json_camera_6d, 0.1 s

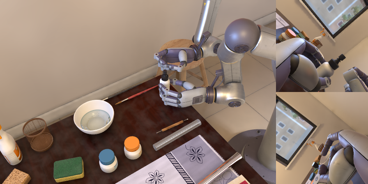R 106 -85 1104, -39 66 -64, -92 -26 29, 5, tips 17 32 113, 25 70 114, 6 36 99, -11 30 88. L 105 -28 1124, -75 -40 52, 65 -51 56, 30, tips 16 -27 136, 25 -75 138, 6 -74 138, -14 -72 133. Camera 901, -7 -70 -71
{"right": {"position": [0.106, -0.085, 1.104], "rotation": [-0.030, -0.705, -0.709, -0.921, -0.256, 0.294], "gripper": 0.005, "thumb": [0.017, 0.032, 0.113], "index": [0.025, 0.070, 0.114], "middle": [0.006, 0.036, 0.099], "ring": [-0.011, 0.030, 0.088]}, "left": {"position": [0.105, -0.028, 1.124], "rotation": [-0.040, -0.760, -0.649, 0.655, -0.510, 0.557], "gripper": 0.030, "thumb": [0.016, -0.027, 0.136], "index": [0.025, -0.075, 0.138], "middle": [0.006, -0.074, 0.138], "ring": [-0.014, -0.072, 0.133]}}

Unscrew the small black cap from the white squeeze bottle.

{"right": {"position": [0.106, -0.084, 1.103], "rotation": [-0.030, -0.705, -0.709, -0.921, -0.256, 0.294], "gripper": 0.005, "thumb": [0.017, 0.032, 0.112], "index": [0.024, 0.070, 0.114], "middle": [0.005, 0.036, 0.099], "ring": [-0.011, 0.030, 0.088]}, "left": {"position": [0.105, -0.028, 1.124], "rotation": [-0.040, -0.760, -0.649, 0.655, -0.510, 0.557], "gripper": 0.016, "thumb": [0.018, -0.058, 0.126], "index": [0.025, -0.061, 0.134], "middle": [0.005, -0.061, 0.132], "ring": [-0.015, -0.069, 0.132]}}
